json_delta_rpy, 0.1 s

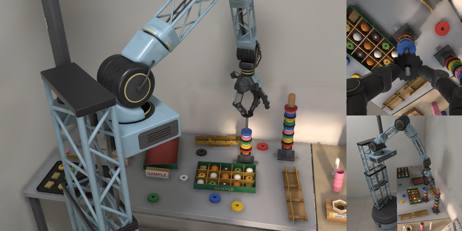R 694 155 1057, 0 0 -100, 100 -1 0, 28, tips 0 -18 176, 30 95 176, 0 33 178, -30 97 176. Base. Camera -409 -1048 2009, 44 74 -51, 84 -54 -6

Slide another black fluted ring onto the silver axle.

{"arm": {"position": {"x": -0.2, "y": -0.7, "z": -16.0}, "grip": 0.09}}
